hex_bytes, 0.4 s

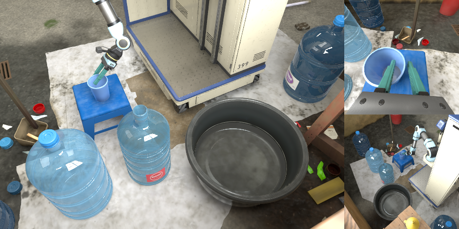R -393 960 961, -65 67 -37, -43 8 90, 33. Camera 1241, -1 79 61, 100 1 0

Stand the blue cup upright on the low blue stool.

83E7FA72780080080094E
